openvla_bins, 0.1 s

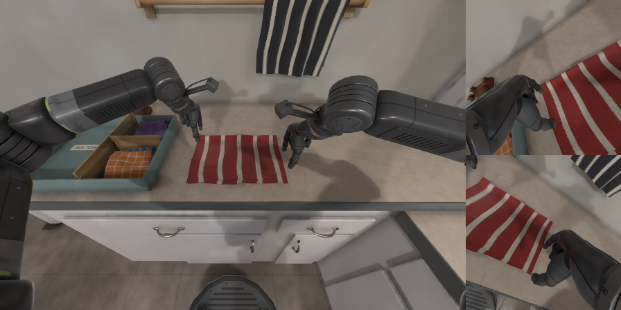R 164 1 464, -11 77 63, 5 -62 78, 42, tips 15 7 124, 15 86 126, 7 43 75, -10 40 66, -22 39 59. L -120 -80 548, 11 78 61, 5 61 -79, 43, tips 15 -7 125, 15 -87 126, 7 -44 75, -10 -40 66, -22 -39 59. Base. Head 0 42. Camera 430, 0 -72 -70

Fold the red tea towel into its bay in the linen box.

126 128 128 130 121 120 113 128 128 128 128 128 128 128 128 128 128 128 128 128 128 128 130 126 131 130 135 137 116 128 128 128 128 128 128 128 128 128 128 128 128 128 128 128 128 128 128 128 128
